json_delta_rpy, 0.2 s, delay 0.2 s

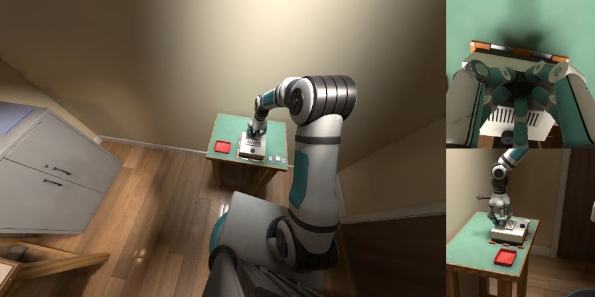R 588 194 84, 0 0 -100, -58 -81 0, 31, tips 0 -24 146, 22 -7 146, 14 19 146, -14 19 147, -22 -7 146. Camera 7 209 834, 48 16 -86, 31 -95 0

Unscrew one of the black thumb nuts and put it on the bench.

{"arm": {"position": {"x": 0.0, "y": 0.4, "z": -0.2}, "rotation": {"roll": 0.0, "pitch": 0.1, "yaw": -2.2}, "grip": 0.12, "thumb": {"thumb_x": 0.0, "thumb_y": 2.3, "thumb_z": 0.0}, "index": {"index_x": -2.0, "index_y": 0.0, "index_z": 0.1}, "middle": {"middle_x": -1.0, "middle_y": -1.8, "middle_z": 0.1}, "ring": {"ring_x": 1.6, "ring_y": -2.9, "ring_z": -0.3}, "little": {"little_x": 2.0, "little_y": 0.7, "little_z": 0.1}}}
